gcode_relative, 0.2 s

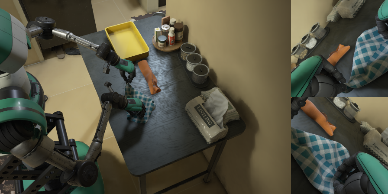R 489 -33 15, 2 -1 -100, 100 3 2, 8, tips 16 39 121, 21 60 124, 4 64 124, -13 62 122, -28 64 109. L 522 149 53, 1 1 -100, -93 37 -1, 0, tips 15 -40 125, 21 -53 126, 4 -50 127, -13 -47 122, -28 -49 109. Base. Camera 278 -775 1127, 21 58 -79, 93 -37 -2

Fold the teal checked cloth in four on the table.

T1 G91 G1 X-2.5 Y-0.2 Z-0.6 A0.0 B0.0 C0.0 S1.9
T1 M100 (thumb) 0.1 1.0 -0.4
T1 M100 (index) 0.0 -0.9 0.2
T1 M100 (middle) 0.0 -1.0 0.0
T1 M100 (ring) 0.0 -1.6 0.0
T1 M100 (little) 0.0 -1.7 0.0
